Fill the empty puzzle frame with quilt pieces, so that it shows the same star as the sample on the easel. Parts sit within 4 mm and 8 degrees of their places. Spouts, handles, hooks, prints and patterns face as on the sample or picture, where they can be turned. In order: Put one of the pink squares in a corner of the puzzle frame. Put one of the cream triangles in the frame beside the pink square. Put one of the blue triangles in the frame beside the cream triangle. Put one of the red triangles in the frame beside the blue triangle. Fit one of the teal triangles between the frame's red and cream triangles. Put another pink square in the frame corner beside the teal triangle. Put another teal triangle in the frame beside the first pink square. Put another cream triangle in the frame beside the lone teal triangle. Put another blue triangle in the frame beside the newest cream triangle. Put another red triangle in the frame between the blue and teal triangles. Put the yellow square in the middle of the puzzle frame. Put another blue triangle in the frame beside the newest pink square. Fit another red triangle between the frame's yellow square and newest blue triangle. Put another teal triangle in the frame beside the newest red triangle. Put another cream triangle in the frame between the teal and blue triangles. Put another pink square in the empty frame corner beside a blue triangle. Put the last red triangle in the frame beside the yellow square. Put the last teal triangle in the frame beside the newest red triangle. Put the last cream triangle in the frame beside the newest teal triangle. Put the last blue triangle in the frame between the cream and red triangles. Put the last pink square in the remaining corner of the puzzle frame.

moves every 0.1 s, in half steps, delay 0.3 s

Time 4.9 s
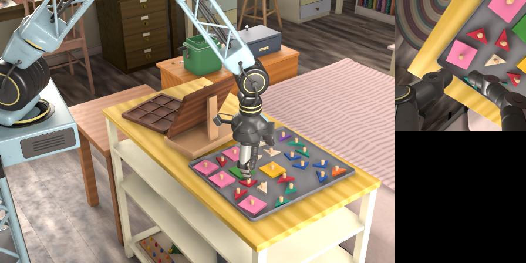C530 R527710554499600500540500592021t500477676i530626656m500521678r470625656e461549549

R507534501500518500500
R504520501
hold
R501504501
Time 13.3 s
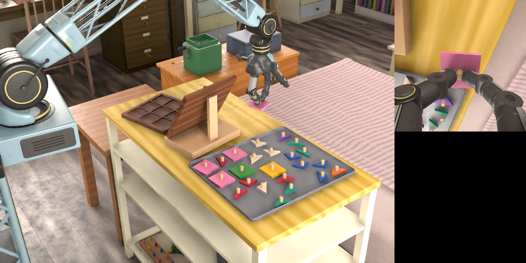C530 R545717678500600499567501574006t500483676i530626656m500512678r470625656e471582624

R398500548
R393500536
R390502522
R388506506
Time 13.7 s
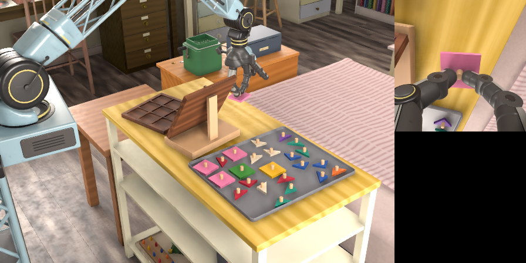C530 R527716694501600500566500575006t500483676i530626656m500512678r470625656e461577633

R389510488499498501500
R392514474
R395516462
R397518454
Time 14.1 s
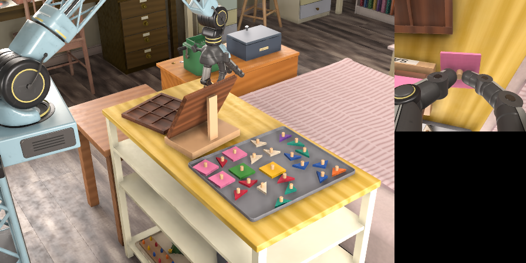C530 R503716698501600500566499575006t500483676i530626656m500512678r470625656e450567636

R403520448500500503500
R409522445
R420524448
R431524456
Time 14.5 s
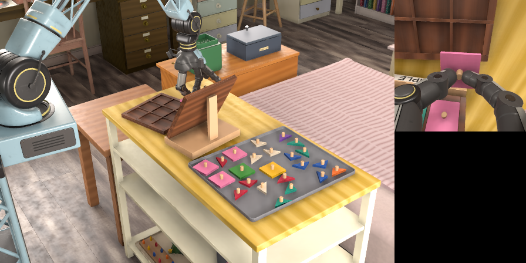C530 R481718691501600500565500576006t500483676i530626656m500512678r470625656e440558636

R451524467
R468522475
R483518486
R493512496
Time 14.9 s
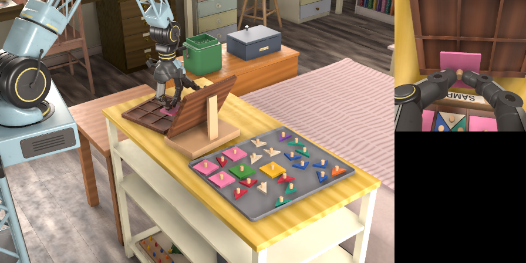C530 R463723680500600500565500576006t500483676i530626656m500512678r470625656e434553635

hold
hold
R503504500
hold
